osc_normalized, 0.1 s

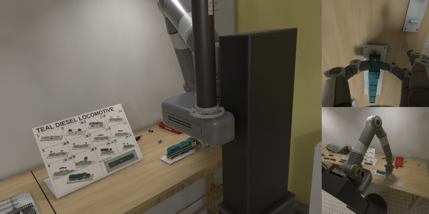R 404 -187 58, -1 0 -100, -100 -10 1, 18, tips 0 -23 157, 30 95 176, 0 18 160, -30 95 176. Base. Camera -531 580 596, 82 -50 -29, -54 -84 -9

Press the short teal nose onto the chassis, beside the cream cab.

[0.000, 0.000, 0.000, 0.000, 0.000, 0.000, 0.96, 0.000, 0.000, 0.000, 0.000, 0.000, 0.000, 0.000, 0.000, 0.000, 0.000, 0.000, 0.000, 0.000, 0.000, 0.000]
